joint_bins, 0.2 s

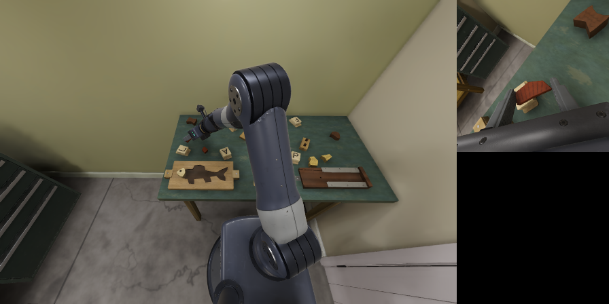R joints -23 46 87 -110 -34 -83, 538 334 80, 23 67 -70, 79 -55 -27, 56. Torso joints 517. Base. Camera 14 153 673, 58 -1 -81, -1 -100 0

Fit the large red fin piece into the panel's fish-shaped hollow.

109 111 158 155 178 149 99 128 128 128 128
